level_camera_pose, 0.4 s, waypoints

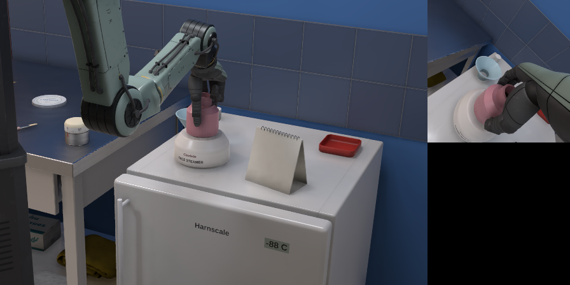R -11 603 1700, 0 100 -1, 27 0 96, 74, tips 19 10 149, 31 103 150, 8 103 150, -13 51 68. Base. Camera 731, 1 37 93, 100 -3 0
R497651675500600499527500596074t500500500i500500500m500500500r500500500 B500500500

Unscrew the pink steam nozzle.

R497650675500600500475500597060t503543492i498479498m500478496r500499500 B500500501
